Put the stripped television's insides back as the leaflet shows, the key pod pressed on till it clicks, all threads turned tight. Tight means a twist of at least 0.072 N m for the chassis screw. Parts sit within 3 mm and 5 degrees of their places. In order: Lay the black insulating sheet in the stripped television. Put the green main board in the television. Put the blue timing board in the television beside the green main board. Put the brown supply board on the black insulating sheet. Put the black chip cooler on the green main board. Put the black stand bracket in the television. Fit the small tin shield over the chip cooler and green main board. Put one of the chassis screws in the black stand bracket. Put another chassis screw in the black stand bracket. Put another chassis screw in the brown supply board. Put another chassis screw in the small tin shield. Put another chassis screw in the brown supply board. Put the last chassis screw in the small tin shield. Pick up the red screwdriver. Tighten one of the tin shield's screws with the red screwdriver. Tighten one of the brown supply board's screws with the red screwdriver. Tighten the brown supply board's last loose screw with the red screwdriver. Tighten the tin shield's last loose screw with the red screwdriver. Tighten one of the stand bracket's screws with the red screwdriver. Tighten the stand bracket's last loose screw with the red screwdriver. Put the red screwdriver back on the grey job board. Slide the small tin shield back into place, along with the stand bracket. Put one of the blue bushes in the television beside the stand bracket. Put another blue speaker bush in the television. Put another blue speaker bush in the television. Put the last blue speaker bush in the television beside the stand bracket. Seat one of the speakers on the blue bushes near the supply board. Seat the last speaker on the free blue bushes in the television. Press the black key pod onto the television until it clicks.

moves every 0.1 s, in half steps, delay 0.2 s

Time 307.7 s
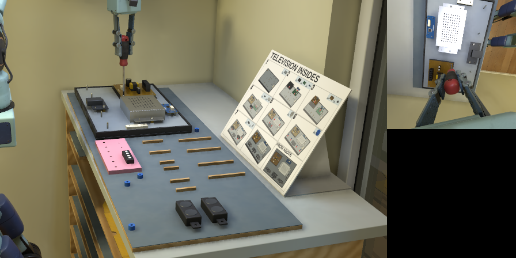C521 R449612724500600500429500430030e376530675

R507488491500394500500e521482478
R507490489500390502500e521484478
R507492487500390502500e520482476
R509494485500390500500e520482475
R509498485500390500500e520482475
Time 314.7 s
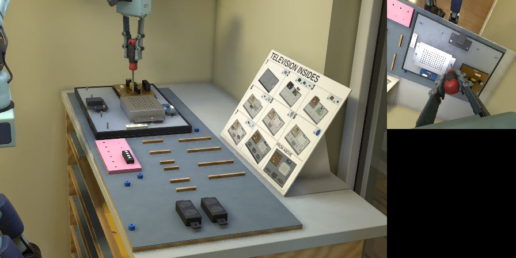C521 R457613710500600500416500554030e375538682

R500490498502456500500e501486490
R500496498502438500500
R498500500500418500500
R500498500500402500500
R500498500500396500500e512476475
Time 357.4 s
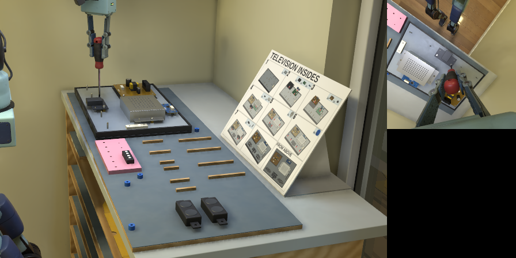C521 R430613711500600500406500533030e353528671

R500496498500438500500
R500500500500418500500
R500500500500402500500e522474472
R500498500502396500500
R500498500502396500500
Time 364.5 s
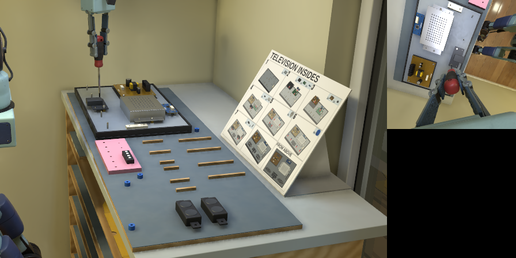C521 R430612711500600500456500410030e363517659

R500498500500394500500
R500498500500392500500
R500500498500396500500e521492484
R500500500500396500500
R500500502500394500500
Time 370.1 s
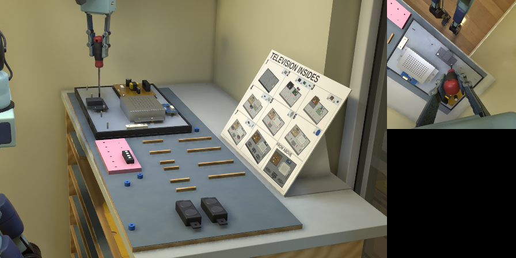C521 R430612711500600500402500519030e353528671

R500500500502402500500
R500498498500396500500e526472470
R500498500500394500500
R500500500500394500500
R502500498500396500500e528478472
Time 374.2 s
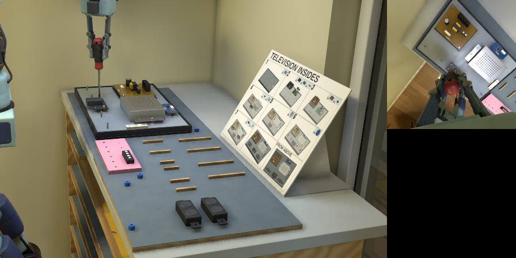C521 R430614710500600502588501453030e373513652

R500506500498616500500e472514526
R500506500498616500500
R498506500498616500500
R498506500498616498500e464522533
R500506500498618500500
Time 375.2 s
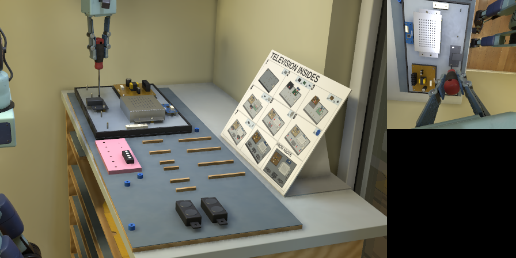C521 R430614711499600501411500455030e357523666

R500504502498606500500e473542540
R500504502498566498500
R498504502498524498500
hold
hold
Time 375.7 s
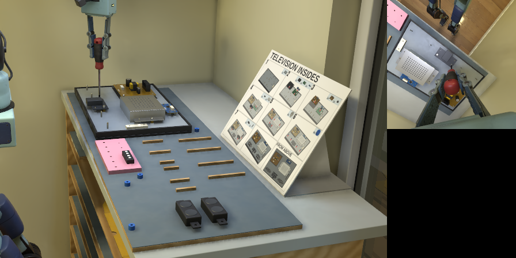C521 R430614711500600500407500536030e352531674

R500496498500490500500
R500490498500476500500
R500490498500456500500
R500494500500438500500
R500498500500418500500
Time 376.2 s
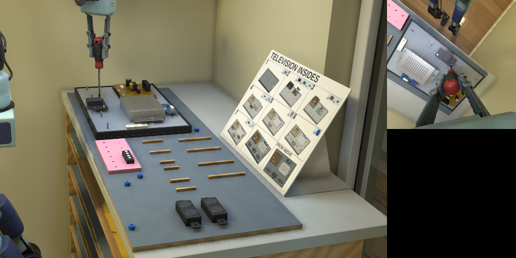C521 R430613711500600500402500519030e353528671

R500500500502400500500e522470468
R500500500502394500500
R500500498500394500500
R500498498500392500500
R500498500500392500500
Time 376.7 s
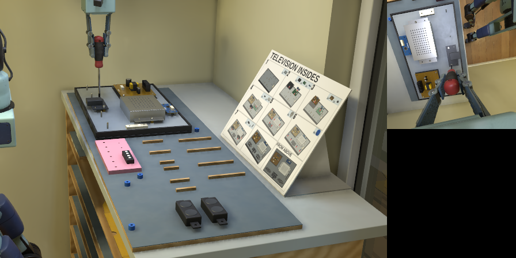C521 R430613711500600500419500441030e360520663

R500500500500394500500e526480474
R500500500502394500500
R500500500502394500500
R500498498500392500500e523490482
R500500500500392500500
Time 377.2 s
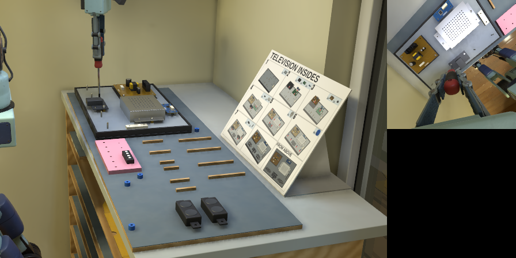C521 R430613711501600501508501400030e368514654

R500500500500392500500
R502500500500394500500
R502498500500400500500
R500500500500438500500e508498495
R500500500500478500500
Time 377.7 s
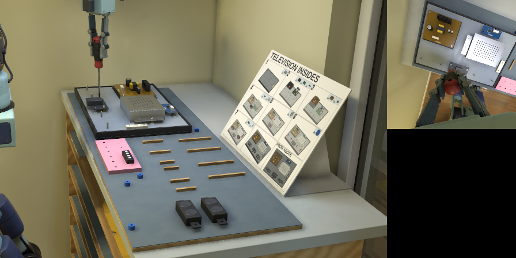C521 R430613711500600501589500454030e374512650

hold
R500500500500500500500
hold
R500502500
R500506502
R500508500
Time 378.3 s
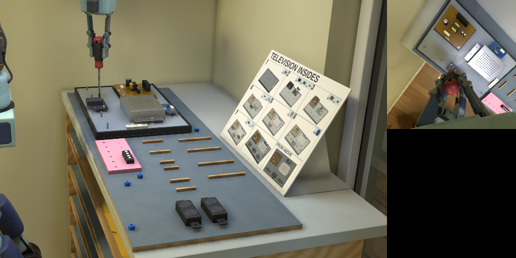C521 R430613711500600501596500472030e374512650

R500508500500508500500
R500504500500548500500
R498504500500592500500
R498504500498614500500e473510520
R498504500498616500500
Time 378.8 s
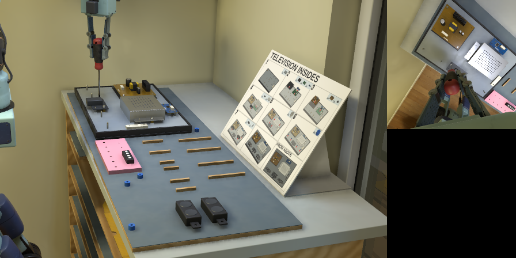C521 R430614711500600501586501449030e373513652

R498504500498616500500
R498504500498616500500e470516526
R498504500500618500500
R498504500498618500500e466524532
R498504500498616500500
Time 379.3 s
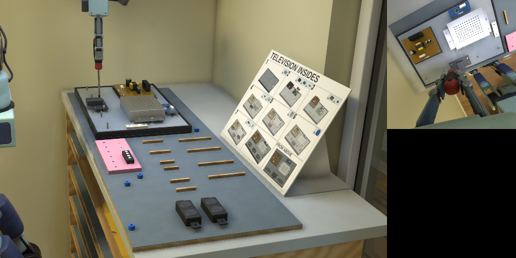C521 R430614711500600501494501400030e365516658

R498504502498610500500
R498504500498570500500
R500504500500528500500
hold
hold
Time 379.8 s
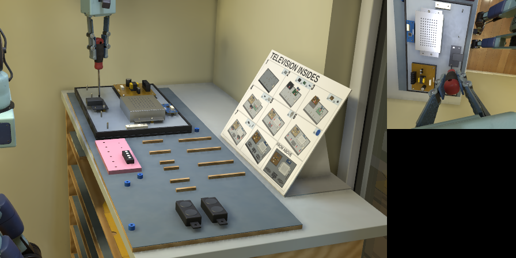C521 R430614711500600501422500437030e360521663

R500490500
R500476500498498500500e494498496
R502464494500472500500e505488486
R503462488500438500500
R505482484500410500500
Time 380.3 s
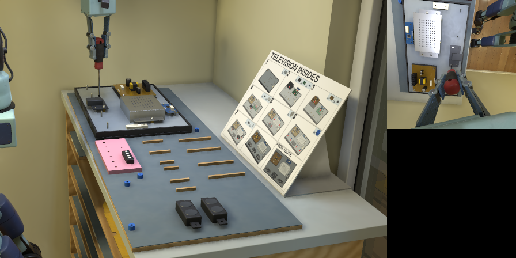C521 R430611711500600500424500435030e360519662

R507492483500396502500
R507496481500390502500e532478464
R507496481500388500500e526482468
R505498482500388500500e526482468
R505498482500388500500e526484468
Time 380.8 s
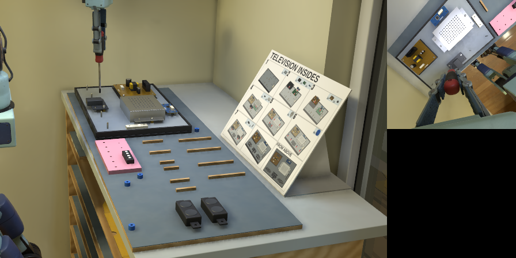C521 R432607706500600500505500400030e368512651

R507498481500386500500e524488470
R507500481500388500500e520490473
R507500481500388500500e518490475
R507500481500390500500e516492475
R507500481500388500500e514492477
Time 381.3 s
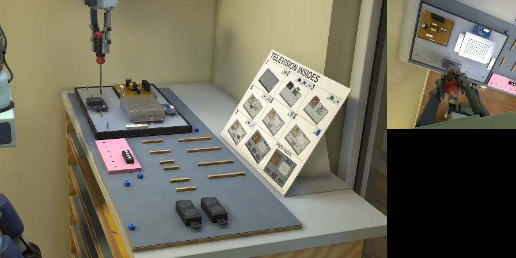C521 R433607701500600500590500457030e374509643

R507500481500388500500e512494477
R507500481500388500500e511494479
R507500481500388500500e509494479
R507502481500388500500e509494481
R507504481500388500500e509496483
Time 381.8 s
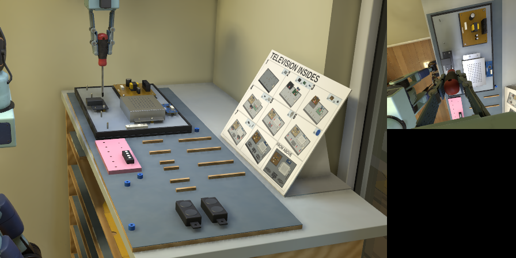C521 R436607696501600500575499566030e377507637

R507508481500392500500e507498485
R505514484500406500500e505498492
R501518490500442500500
R500518498
R500512500
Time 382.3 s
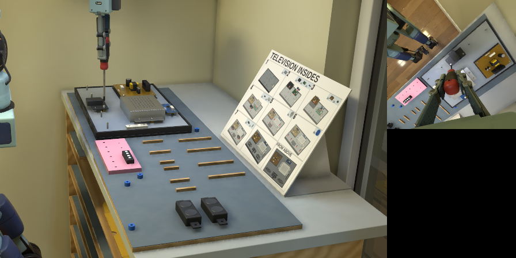C521 R437610691500600500500500600030e379506634

R500504500500500500500
hold
hold
hold
hold
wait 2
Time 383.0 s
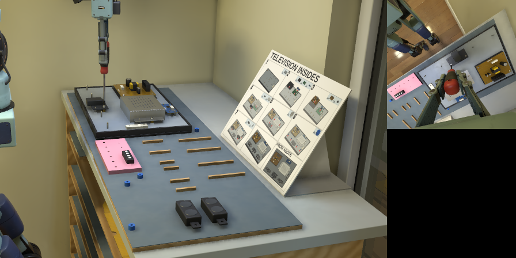C521 R437612691501600500496500600030e379507634

R498500498
R498500498500500502500
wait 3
R500504500
R500506500
R500506500
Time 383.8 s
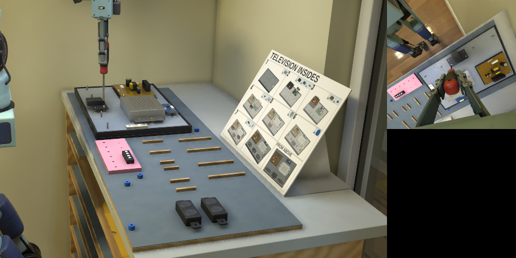C521 R437612691500600501496499600030e379507635

R500506500500508500500
R500504500500548500500
R500504502500592500500
R500506502500614500500
R500504502500616500500
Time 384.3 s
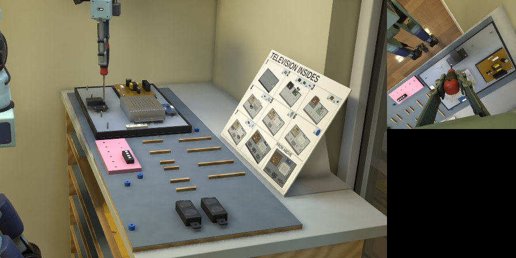C521 R437613691500600501521499598030e379507635

R502504502500618500500e489504513
R502506500502616500500
R500506500500618500500
R500504500500618500500e487502513
R502504500500616500500
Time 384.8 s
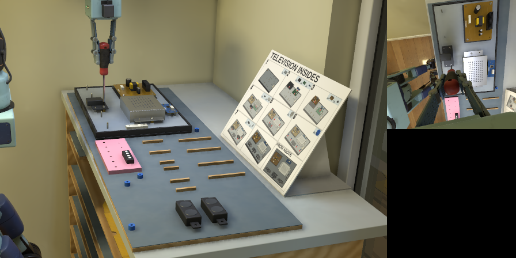C521 R437613691500600501597499526030e377507637

R500504500500616500500
R500504500500616500500e483506517
R500504500500618500500
R500504500500616498500
R500504500500616500500e476510528
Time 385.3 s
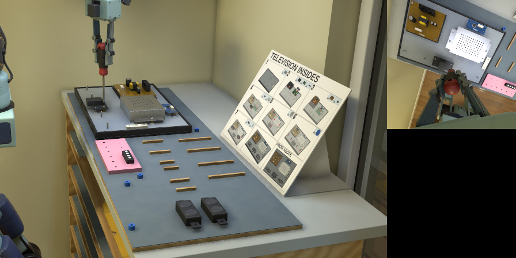C521 R437613691500600501566500425030e373508642

R502504500500616500500
R500504500498618500500
R500504500498618498500e465520541
R498504500498616498500
R498504500498616500500
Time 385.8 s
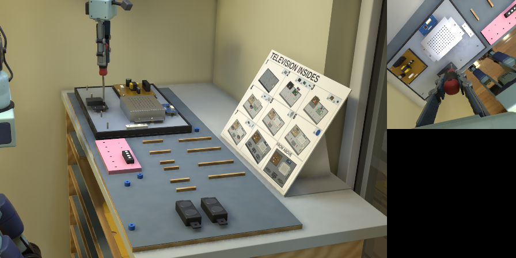C521 R437613691500600501463501407030e366512650

R500504500498618500500e460536557
R498504500498616500500
R498504500498618500500
R498504500498618500500
R498504502498610500500
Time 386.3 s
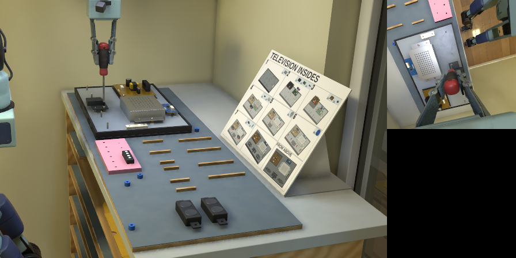C521 R437613691500600501400500502030e356521663

R498504502498566500500
R498504502498522500500
hold
hold
hold
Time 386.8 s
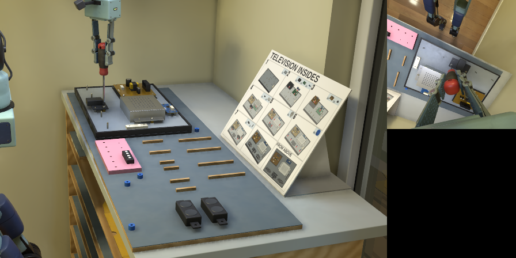C521 R436613691500600501414500552030e353527670

hold
hold
R500494500500490500500
R500488500500476500500
R500488498500456502500
R500494500500438502500e514478475
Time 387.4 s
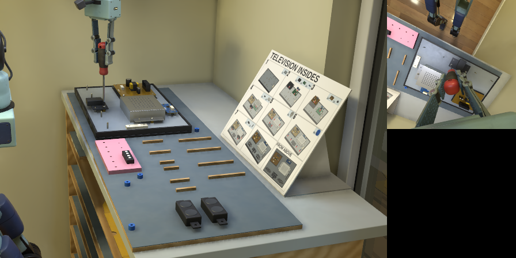C521 R436612691500600500410500544030e353526668

R502498500500416500500
R502500500500402498500
R502500498500398500500
R500500498500396500500
R500500500502394500500
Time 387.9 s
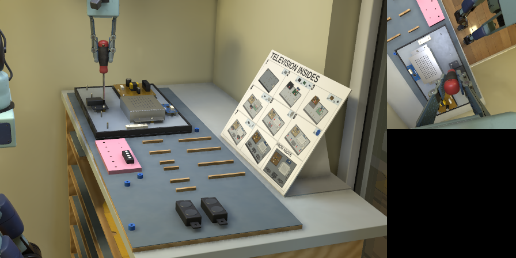C521 R437612691500600500406500466030e359517658

R498500500500394500500e531474458
R500498500500394500500
R500500502500394500500
R500500500500394500500e526486470
R502500500500394500500
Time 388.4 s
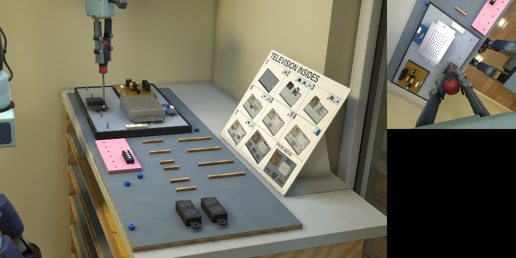C521 R437612691501600500479500402030e368510646

R500500500500396502500
R500498500500394502500e519494481
R500498502502394500500
R500500502500394500500
R500500500500394500500
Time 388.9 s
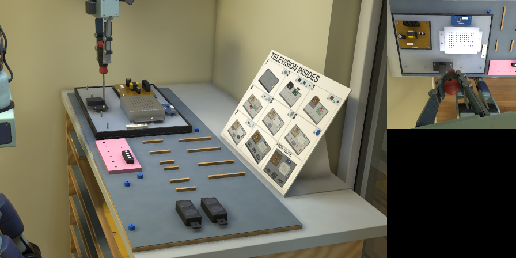C521 R437612691501600501571500430030e373508640

R500500500500394500500e507496489
R498500500500394500500
R498500500500396500500
R500500500500396500500
R500500500500396500500
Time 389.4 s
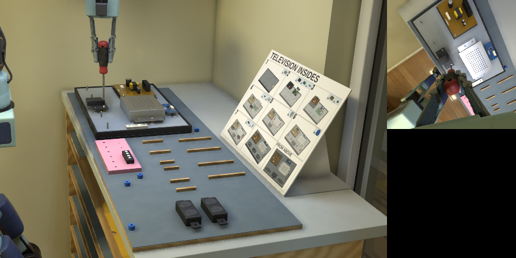C521 R437612691500600501594499534030e377507637

R500500500500394500500
R500500500500400500500e504500496
R500500500500438500500
R498500500500478500500
R500498500
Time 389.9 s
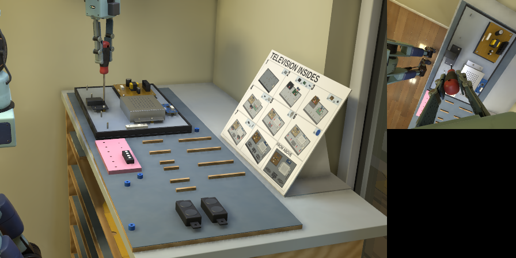C521 R437612691500600500544499590030e378507635

hold
R500500500
R500504500
R500508500
R500508500
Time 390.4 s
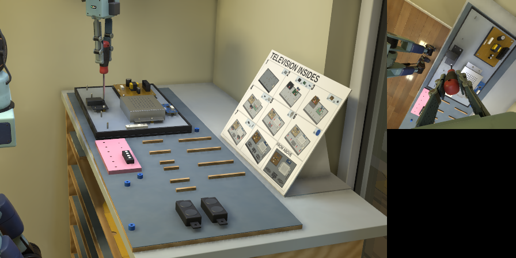C521 R437612691500600500543499590030e378507635

R500506500500508500500
R500504500500548500500
R500504500500592500500
R500504500500610500500e489502511
R500504500500616500500
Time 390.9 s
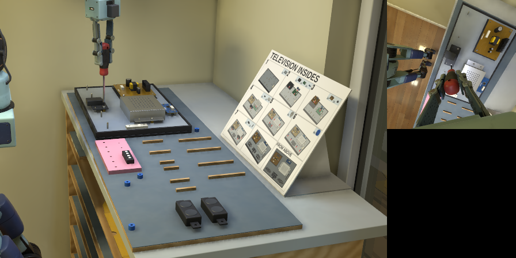C521 R437613691500600501572499570030e378507636

R500504502500618500500
R502504500500616500500e487504515
R502504500500614500500
R500504500500618500500
R500504500500616498500e481506517
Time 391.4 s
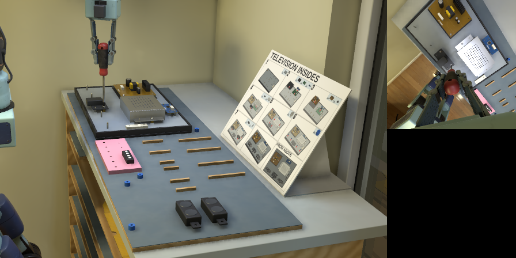C521 R437613691500600500595500468030e375508640

R500504500500618498500
R500504500500616500500
R502504500500616500500e476510530
R500504500500618500500
R500504500498616498500
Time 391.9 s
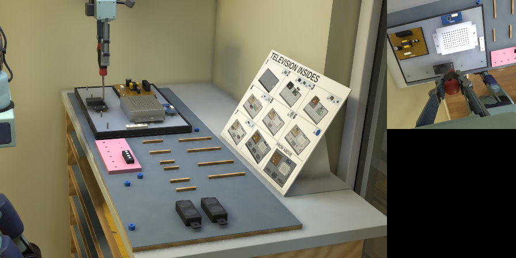C521 R437613691500600501515501401030e370510645

R500504500498618498500e463524543
R500504498498618500500
R498504500498616500500e460532553
R498504500498616498500
R498504500498616498500
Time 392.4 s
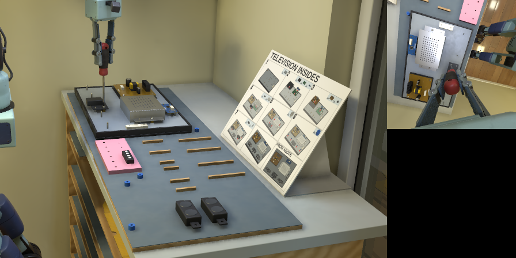C521 R437613691500600501419500441030e361515656

R500504500498616500500
R500504500498616500500
R498504502498608500500e472554556
R498504502498568500500
R498504502498524500500
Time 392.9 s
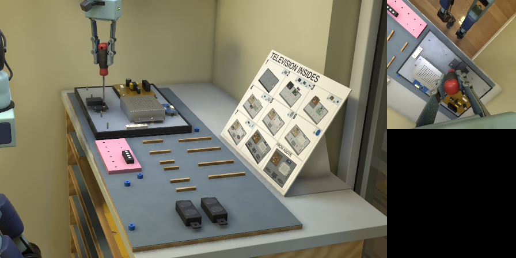C521 R437613691500600501410499543030e353527670

hold
hold
R500494500500488500500
R500488500500474500500
R500488498500456500500
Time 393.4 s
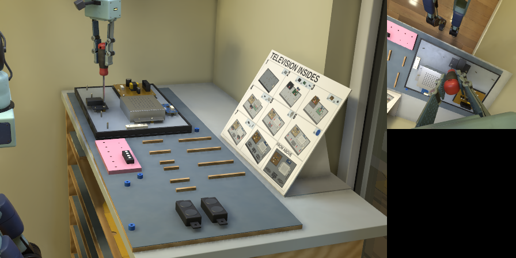C521 R436613691500600500413500549030e352528671

R500496500500438500500
R500500500500418500500
R502500500500402500500
R502498498500396500500
R500498500500396500500e529466456
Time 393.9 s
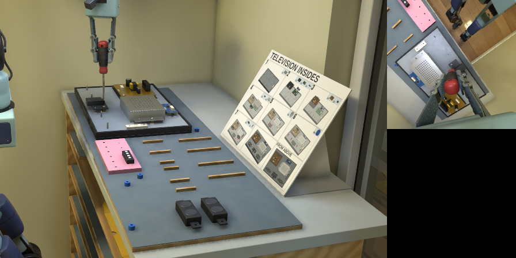C521 R437612691500600500401500484030e357520662

R498500500500394500500
R500500500500396500500
R502500500500394500500
R502498500500394500500e530482464
R500498500500396502500
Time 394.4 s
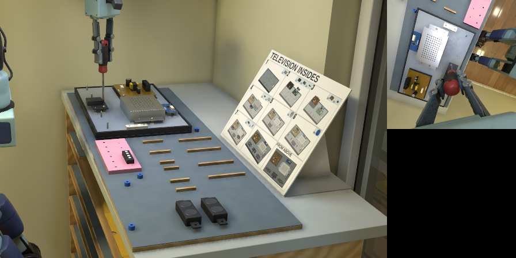C521 R437612691501600500460500408030e365511649

R500500500500396502500
R500500500502396500500e520490475
R498500500502394500500
R498500502500394500500
R502500502500394500500
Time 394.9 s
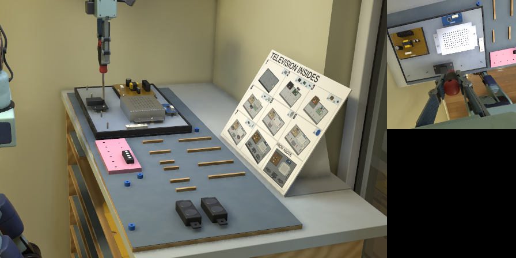C521 R437612691501600501557500418030e372508641

R502500500500394500500
R500500500500396500500
R498498500500396500500e505498492
R500500500500394500500
R498500500500396500500
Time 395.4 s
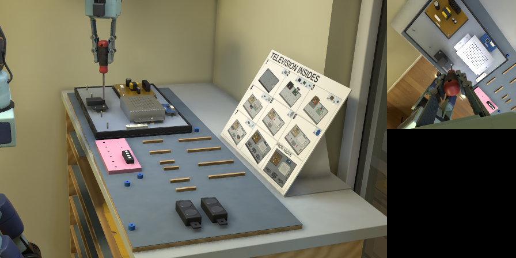C521 R437612691500600501600500504030e376507638

R500500500500394500500
R500500500500394500500
R500500500500402500500
R500498500502438500500
hold
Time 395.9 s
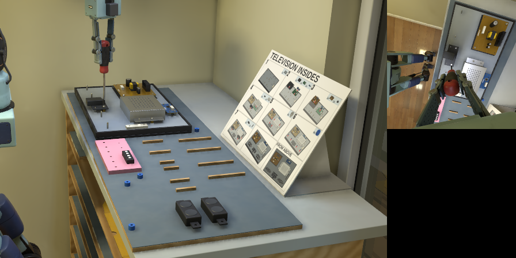C521 R437612691500600500552500585030e379507635

R500500500500498500500
hold
R500500500500494500500
R500498498500464500500
R500496498500434500500e498500500
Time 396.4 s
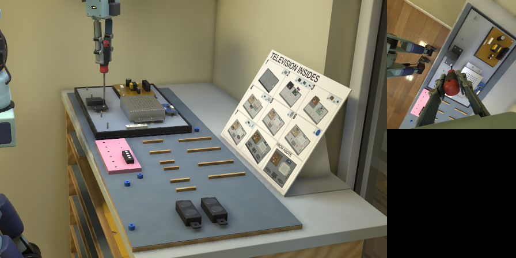C521 R437612691500600501542499591030e379507635

R500496500500420498500
R498498502498422498500
R500500500498438498500
R500504500500456500500
R500504498500478500500
